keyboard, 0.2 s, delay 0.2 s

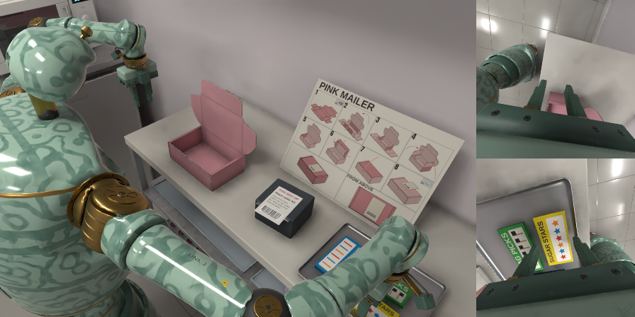R 284 736 397, 0 100 1, -72 1 -69, 66. L -308 602 1006, -1 100 -1, 74 1 68, 36. Base. Camera 775, 0 65 76, 100 0 0

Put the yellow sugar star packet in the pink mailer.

R> a1 f1
